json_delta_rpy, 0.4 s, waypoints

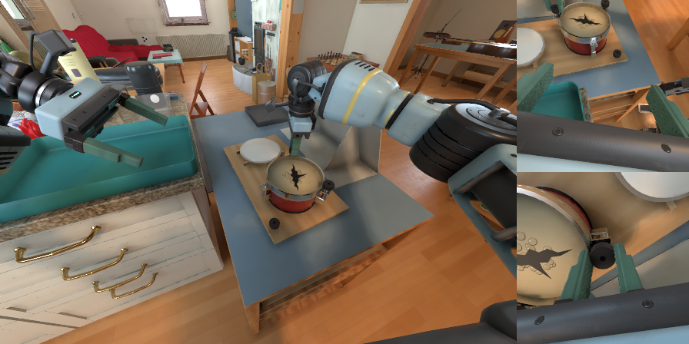R 660 -184 119, 0 0 -100, 99 -14 0, 27. L 527 157 275, -6 -83 -56, -99 13 -10, 110. Base. Head -7 44. Camera 221 -11 453, 72 -9 -69, -13 -99 0

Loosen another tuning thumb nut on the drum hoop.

{"right": {"position": {"x": -0.1, "y": 0.1, "z": -0.2}, "rotation": {"roll": -0.4, "pitch": -0.3, "yaw": 53.7}, "grip": 0.00}, "left": {"position": {"x": -0.1, "y": 0.0, "z": 0.0}}}
